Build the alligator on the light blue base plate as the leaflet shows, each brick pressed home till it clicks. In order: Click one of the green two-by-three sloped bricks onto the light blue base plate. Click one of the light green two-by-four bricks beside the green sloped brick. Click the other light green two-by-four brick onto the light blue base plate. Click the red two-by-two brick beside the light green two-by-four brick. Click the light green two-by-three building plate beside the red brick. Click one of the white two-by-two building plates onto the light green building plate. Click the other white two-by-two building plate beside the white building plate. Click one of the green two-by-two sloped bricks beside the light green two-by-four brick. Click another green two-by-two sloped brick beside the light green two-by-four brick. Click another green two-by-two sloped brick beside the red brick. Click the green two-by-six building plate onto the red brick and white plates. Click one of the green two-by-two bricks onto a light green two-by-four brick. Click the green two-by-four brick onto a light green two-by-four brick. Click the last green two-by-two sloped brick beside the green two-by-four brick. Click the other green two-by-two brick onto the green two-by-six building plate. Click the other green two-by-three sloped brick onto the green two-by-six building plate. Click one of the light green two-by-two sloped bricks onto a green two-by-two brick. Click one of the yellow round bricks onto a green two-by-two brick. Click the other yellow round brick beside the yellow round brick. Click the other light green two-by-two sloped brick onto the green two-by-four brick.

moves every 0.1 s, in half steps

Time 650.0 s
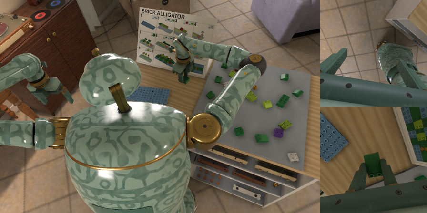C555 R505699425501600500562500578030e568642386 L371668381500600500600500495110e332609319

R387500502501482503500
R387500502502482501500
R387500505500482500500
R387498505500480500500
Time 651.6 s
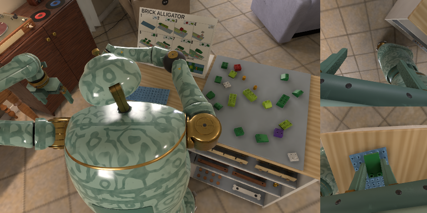C555 R431705428501600500524500597030e497644402 L371668381501600500600499495110e332609319

hold
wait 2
R500518486
R500532476
R501526484
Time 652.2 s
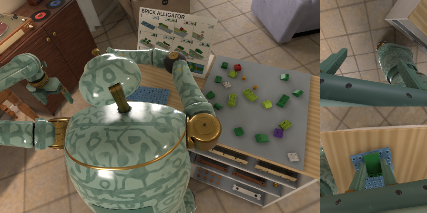C555 R431708425501600500524500597030e498646403 L371668381501600500600499495110e332609319

R501510496
R499504497
R498504499
R500502500
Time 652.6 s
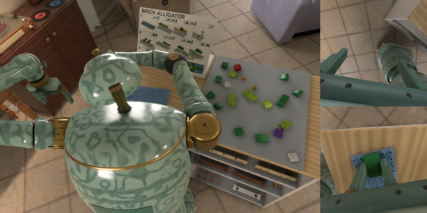C555 R431710425501600500524500597030e498648403 L371668381501600500600499495110e332609319

R503500499
R501500498
R499502497
R499504497
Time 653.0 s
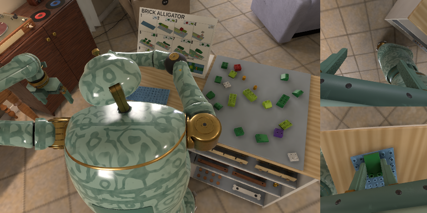C555 R431710425501600500524500597030e499648403 L371668381501600500600499495110e332609319

R501506498
R501514498
R501522498
hold
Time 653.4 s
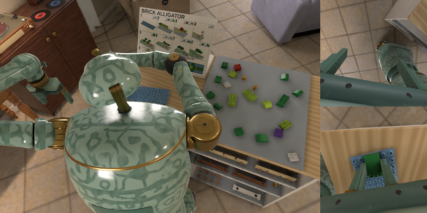C555 R431711425500600500524500597030e499648403 L371668381500600500600500495110e332609319

R501518498500500500500
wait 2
R500510500
R500504500500500500510
R501502498
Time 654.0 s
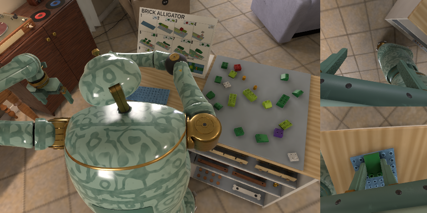C555 R431712425500600500524500597040e499648403 L371668381501600500600499495110e332609319

hold
hold
hold
hold
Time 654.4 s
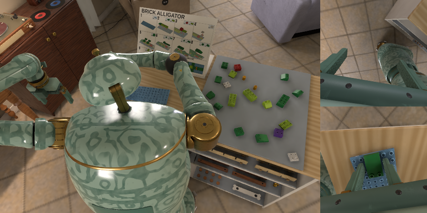C555 R431712425500600500524500597040e499648403 L371668381501600500600499495110e332609319

R500476500
R507454497500502500500
R537450492500514500500e542478507
R572460484500528500500
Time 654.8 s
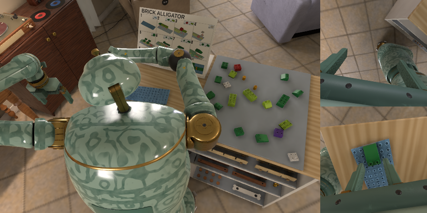C555 R436703424500600501531499595040e503644404 L371668381501600500600499495110e332609319

R594476480500534500500
R604488477498538499500
R605494478498538499500
R608498477498538499504
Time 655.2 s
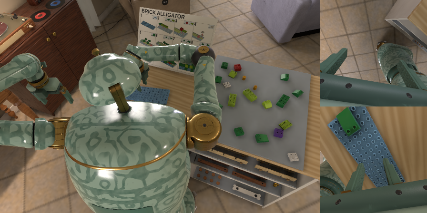C555 R458701419500600501556499583040e526643404 L371668381501600500600499495110e332609319

R609502476498538499500
R608502477498538499500
R608500477498538499500
R606500476498538499500
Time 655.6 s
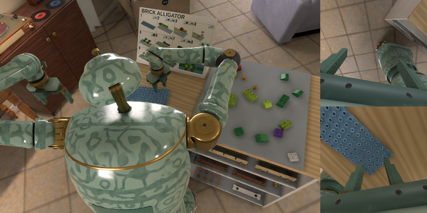C555 R481701414500600501577500564044e549644398 L371668381501600500600499495110e332609319

R609500476498540499500
R609502476498538499500
R609502476498538499500
R608500477498538499500
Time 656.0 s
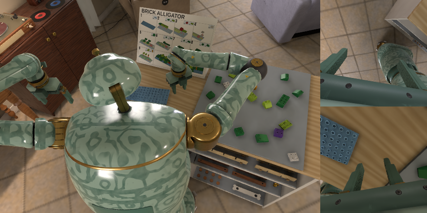C555 R504701409500600500592500540044e570646385 L371668381501600500600499495110e332609319

R608500477498538499500
R609500476498538499500
R607500474498538499500
R606500476500538500500
